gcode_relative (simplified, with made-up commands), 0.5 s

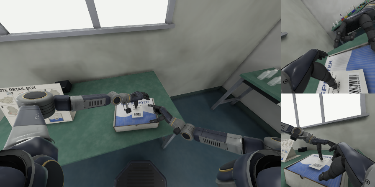R 426 -66 904, 21 85 -48, 83 11 55, 62, tips 15 -5 124, 15 100 125, 6 44 74, -10 40 66, -21 39 60. L 526 -12 880, 18 -31 -94, -48 81 -35, 96, tips 13 8 122, 21 -106 124, 4 -106 125, -13 -107 122, -28 -104 102. Base. Head 0 48. Camera 110 -2 1453, 67 0 -74, 0 -100 0

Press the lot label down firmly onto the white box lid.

T1 G91 G1 X1.7 Y-47.1 Z20.0 A0.0 B0.0 C0.0 S71.7
T1 M100 (thumb) 0.0 -2.8 -0.9
T2 G91 G1 X-0.9 Y5.0 Z19.2 A2.2 B0.8 C-1.9 S77.6
T2 M100 (thumb) 3.2 -14.5 4.1
T2 M100 (index) -0.5 17.3 0.8
T2 M100 (middle) -0.1 12.5 -0.6
T2 M100 (ring) 0.0 12.1 0.0
T2 M100 (little) -0.4 9.3 5.4
